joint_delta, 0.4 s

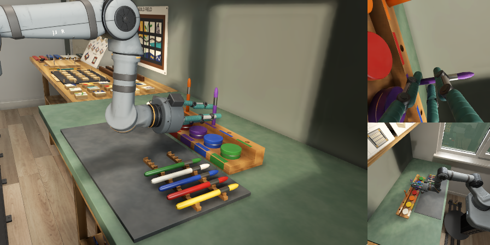R joints 56 -64 75 110 44 -108 95, 740 -93 886, 99 -2 -11, 10 50 86, 30. Torso joints 736. Base. Camera 183 -732 1158, 54 77 -34, 83 -56 5

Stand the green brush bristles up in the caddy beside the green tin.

R524466474559517485515500
